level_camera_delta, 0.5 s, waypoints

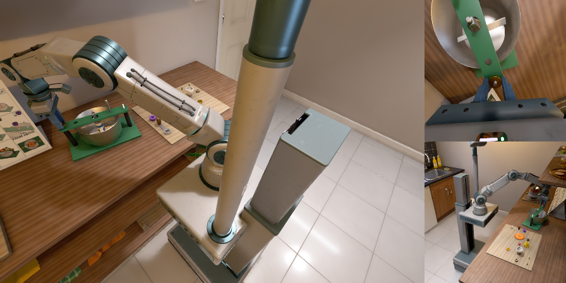R -568 533 556, -1 100 1, 34 1 -94, 28. Base. Camera 678, 4 74 68, 100 -6 0

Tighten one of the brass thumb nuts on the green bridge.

R501499500500540500472
